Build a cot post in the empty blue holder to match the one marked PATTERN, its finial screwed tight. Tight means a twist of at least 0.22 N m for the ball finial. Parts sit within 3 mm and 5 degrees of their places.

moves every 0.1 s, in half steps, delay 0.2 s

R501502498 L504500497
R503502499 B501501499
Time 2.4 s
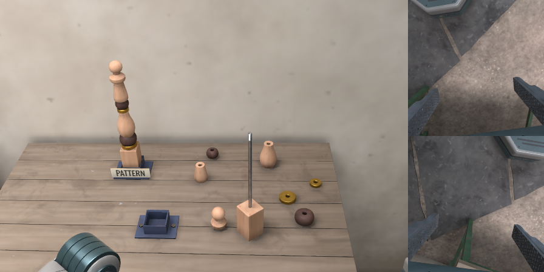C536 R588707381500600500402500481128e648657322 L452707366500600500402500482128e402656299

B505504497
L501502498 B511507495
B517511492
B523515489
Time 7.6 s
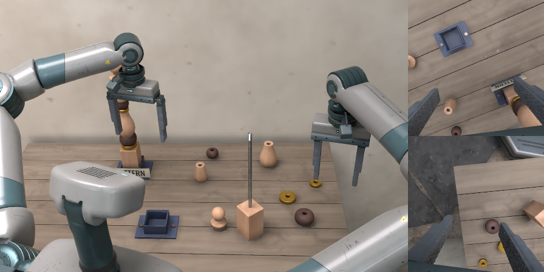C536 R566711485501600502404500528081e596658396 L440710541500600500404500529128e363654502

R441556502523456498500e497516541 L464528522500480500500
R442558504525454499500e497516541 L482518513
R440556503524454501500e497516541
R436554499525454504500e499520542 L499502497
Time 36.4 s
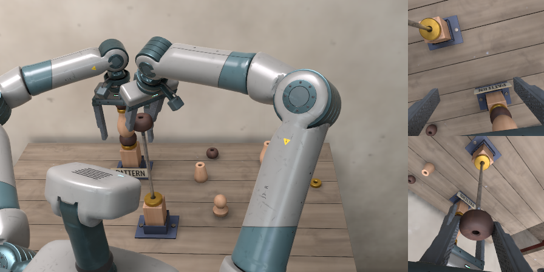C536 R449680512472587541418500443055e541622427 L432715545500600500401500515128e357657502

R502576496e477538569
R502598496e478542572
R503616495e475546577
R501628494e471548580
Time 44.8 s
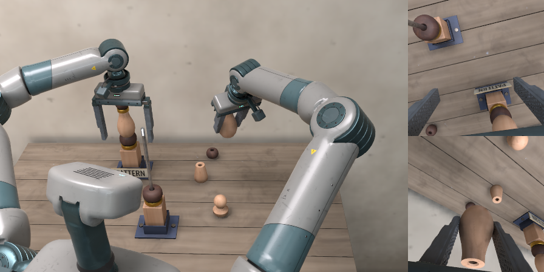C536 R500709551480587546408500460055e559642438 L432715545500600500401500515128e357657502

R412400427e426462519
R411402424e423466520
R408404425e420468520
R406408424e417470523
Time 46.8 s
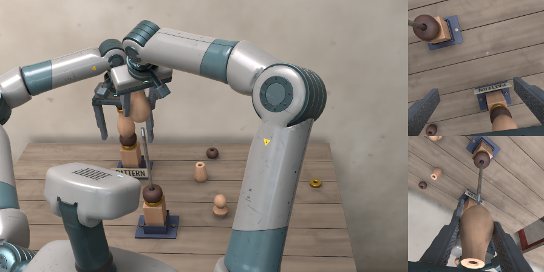C536 R449670512479587545410500457055e531613418 L432715545500600500401500515128e357657502

R504540497e471526562
R504532497
R503532495
R501542494
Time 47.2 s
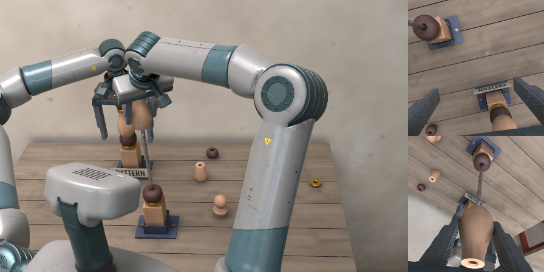C536 R449676512479587545410500457055e532613419 L432715545500600500401500515128e357657502

R502558496
R502582496e472532573
R502604496e468534578
R502622496e462534580
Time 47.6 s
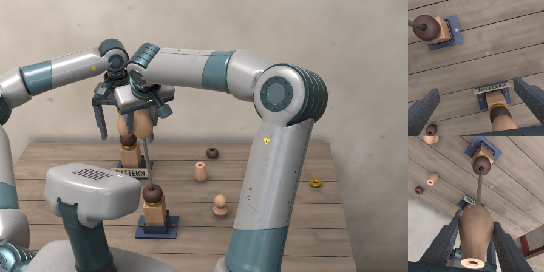C536 R449685512479587545409500458055e532614420 L432715545500600500401500515128e357657502

R500632496e457538586
R502638496e451540589
R503638495
R503628495
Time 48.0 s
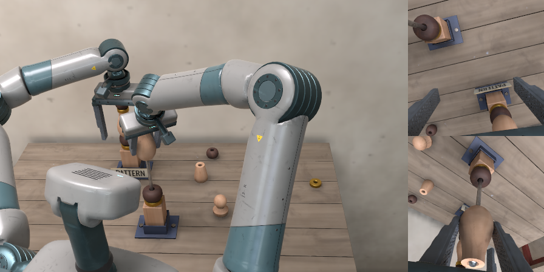C536 R449705513479587545409500458055e528615424 L432715545500600500401500515128e357657502

R501610494
R500584496
R500560496e457540572
R502536496e470538563
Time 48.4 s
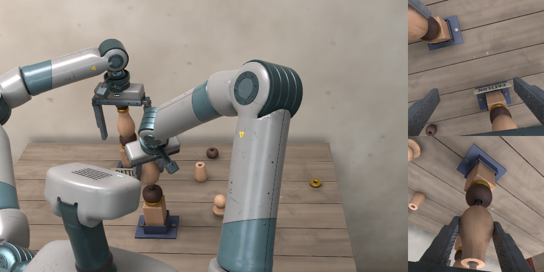C536 R449724512479587545410500457055e521616429 L432715545500600500401500515128e357657502

Re484538559
R502506496
hold
hold
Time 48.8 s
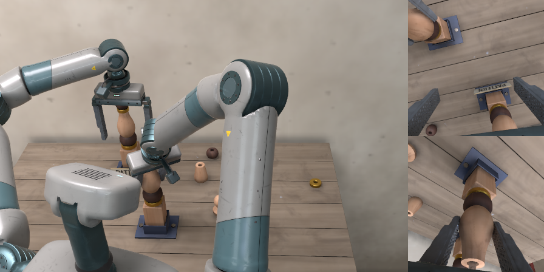C536 R449728512479587545410500457055e517616430 L432715545500600500401500515128e357657502

R502504496500500500521 L523512507502504501460
R504504493 L545526518504506500460
R513498478 L576546536513514497460e565540539
R530488459 L596560550521522495470e573546541
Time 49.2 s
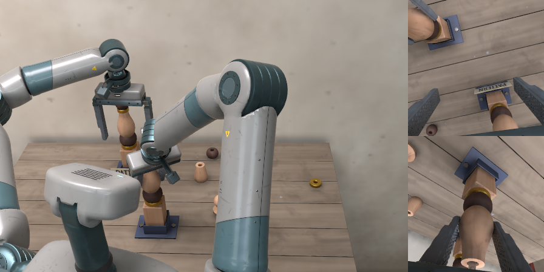C536 R449728512479587545410500457076e517616430 L434717546500600501401500516098e360658503

R557480439e565522513 L610570562526530493500
R584480435e605534510 L614572571529532492500
R612490451502502501500e648560525 L613574577530534490500
R632502477500504500487e656578533 L613576583530534488500
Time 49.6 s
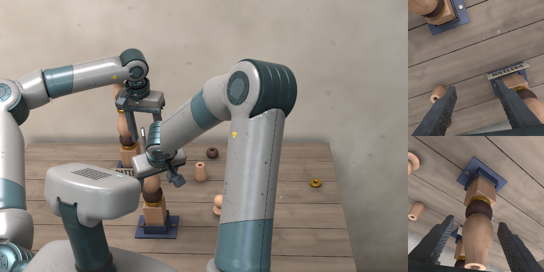C536 R456725505479587545410500457076e525614423 L449727556504599512404500530068e371661508

R641516504e648592543 L610576589531534487500
R643522523e642606547 L609576591530534484500
R640526532501502498500e628608544 L605576589529534483500
R640528537e622620543 L604574588528534480500
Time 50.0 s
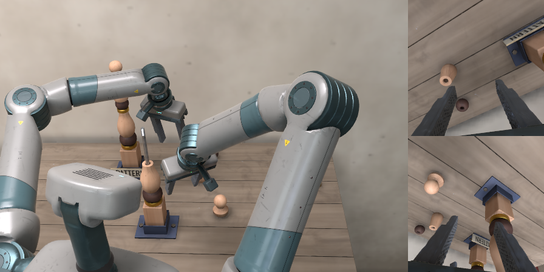C536 R477726504479587545409499458063e551623421 L467739570513596525412500547068e381669512

R639530539501504498500e609620537 L596576580527532482500
R639530540e593614533 L585576572524530483500
R637530544e582614532 L565568553518522487500
R639530545501504498500e571612531 L545556536513514488500
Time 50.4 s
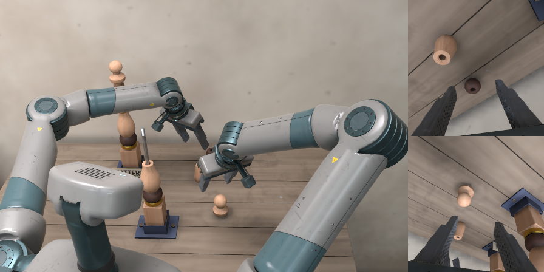C536 R502731512479587545409499459063e573639419 L484753585528590535423500563068e389680516

R638532547e557606533 L525534517508508493500
R637534549e540592536
R634534549500504500500e527580540
R633536551e517574547
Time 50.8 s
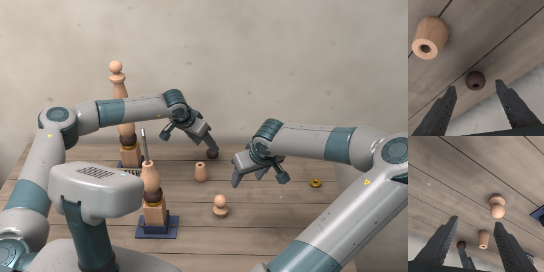C536 R521735519480587546408500460063e586654415 L488758589533587537426500567068e392687518

R632536553e510570552
R633538556501504498500
R633538556
R633540556
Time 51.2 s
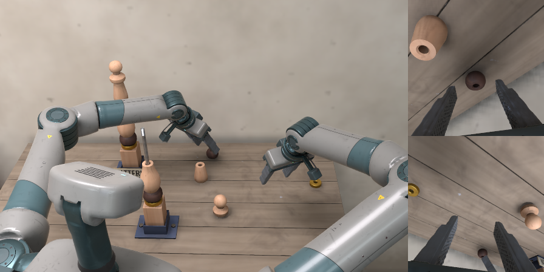C536 R541741528480587545408499461063e592664414 L488758589534587537426500567068e391687518

R630542557503504499500
R625546558e480570589
R612554558e471568597
R592560557501504498500
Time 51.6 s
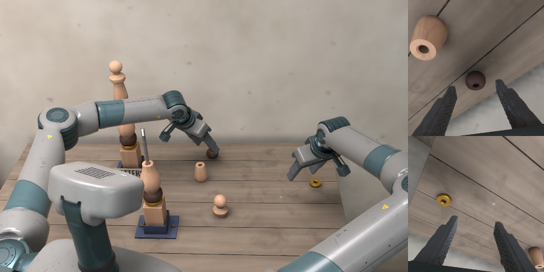C536 R562747537481587546407499463063e595674417 L488758589534587537426500567068e391687518

R561560548
R531550536
R512534520
hold
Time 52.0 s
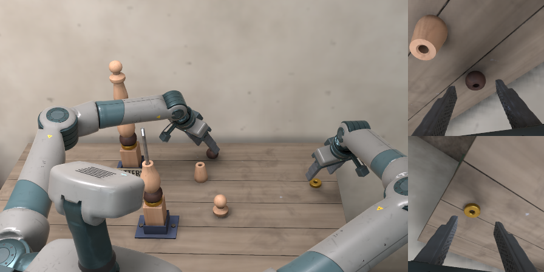C536 R574757546481587546407499464063e594682424 L488759589534587537426500567068e391687518

R502506501
hold
hold
hold
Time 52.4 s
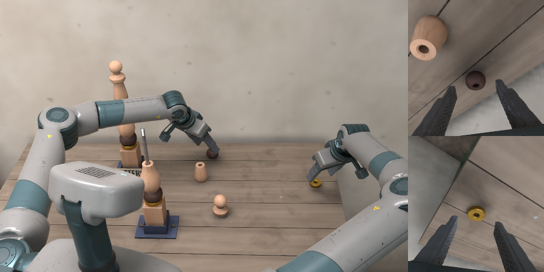C536 R574759548482587546407500464063e593683425 L488758589534587537426500567068e391686518

R499518506
R495536515
R491550522
R490552524
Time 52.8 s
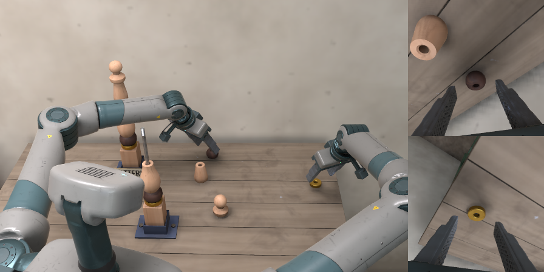C536 R574761549482587546407500464063e593684426 L488758589534587537426500567068e391687518

R492544521
R496534513
R499520506
hold
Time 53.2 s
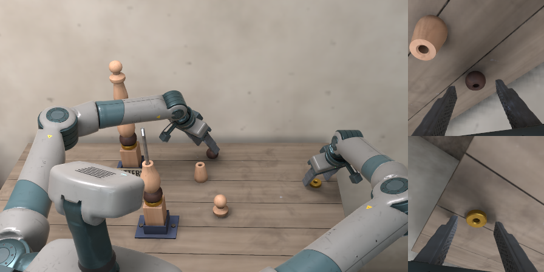C536 R572768553482587546407500464063e591688431 L488759589534587537426500567068e391687518

hold
R502500496501500498460
R503500495500500500460
R503500495500500500460
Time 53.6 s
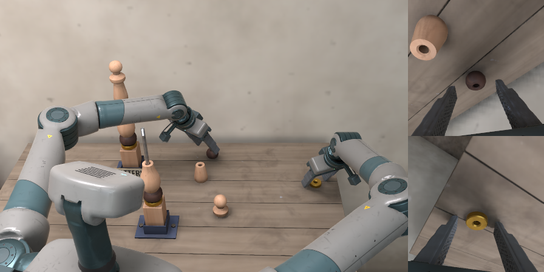C536 R572769553482587546407500464049e591689432 L488758589534587537426500567068e391686518

R503500495500500500490
R502496496501500498490
R500480496501500498490e461508554
R495458493
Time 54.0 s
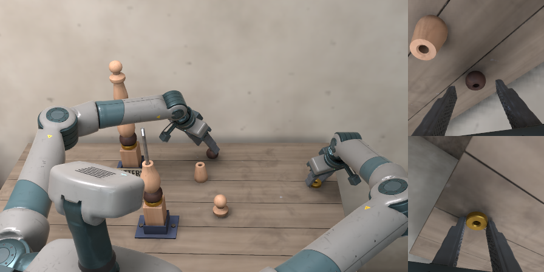C536 R572769553482587546407500464036e591689432 L488758589534587537426500567068e391686518

R479428487
R461404480
R439390474500498500500e461452538
R420386469e456442538
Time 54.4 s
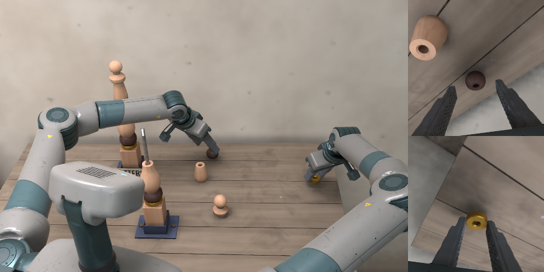C536 R568758552482586547407500464036e590683430 L488758589534587537426500567068e391687518

R406390464e453440541
R396396461e448438541
R391402459498498499500
R390406456
